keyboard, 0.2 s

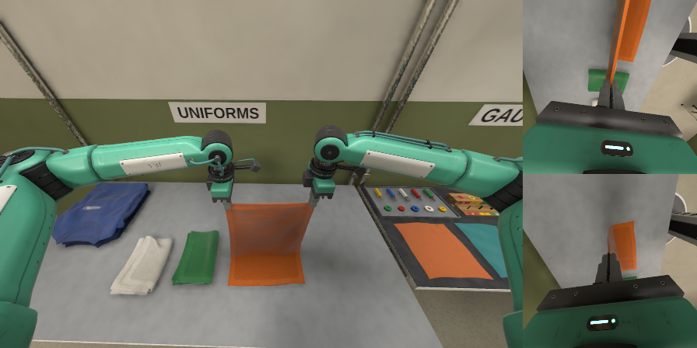R 162 422 363, -1 100 -1, 0 -1 -100, 3. L -107 432 361, 0 100 -1, 0 -1 -100, 3. Base. Head 0 40. Camera 1559, 0 64 76, 100 0 0

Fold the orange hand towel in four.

R> f14 w16 x3 L> d1 f15 w15 x3
